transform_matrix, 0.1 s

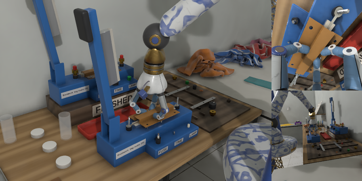R 252 389 86, 4 2 -100, 81 58 4, 26, tips 0 -26 133, 14 10 132, -17 10 132. Base. Camera -494 504 528, 90 -8 -43, -8 -100 3
matrix: -0.583 0.811 0.038 0.252 0.812 0.583 0.017 0.389 -0.008 0.040 -0.999 0.086; gripper: 0.026; thumb: 0.000 -0.026 0.133; index: 0.014 0.010 0.132; middle: -0.017 0.010 0.132
base: 0.000 0.000 0.000

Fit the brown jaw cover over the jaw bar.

matrix: -0.583 0.811 0.038 0.252 0.812 0.583 0.017 0.389 -0.008 0.041 -0.999 0.081; gripper: 0.011; thumb: 0.000 -0.018 0.129; index: 0.013 0.004 0.130; middle: -0.016 0.006 0.130
